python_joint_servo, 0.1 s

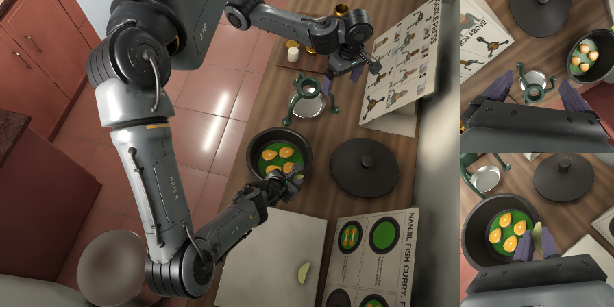R joints 37 53 -106 102 4 -13 -135, 317 -137 119, 32 57 -76, 87 -49 0, 22. L joints -1 6 -22 109 40 -107 118, 390 157 242, 0 -12 -99, -72 -69 8, 94. Torso joints 677. Base. Camera 337 -529 1120, -22 39 -90, 95 28 -11
right.servo_j([0.654, 0.926, -1.849, 1.778, 0.070, -0.233, -2.361])
right.gripper.move(0.022)
left.servo_j([-0.025, 0.099, -0.384, 1.911, 0.690, -1.873, 2.062])
left.gripper.move(0.094)
torso.move(0.677)
base.move(0.000, 0.000, 0.000)

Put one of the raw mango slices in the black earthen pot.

right.servo_j([0.543, 0.861, -1.832, 1.822, 0.240, -0.418, -2.359])
right.gripper.move(0.020)
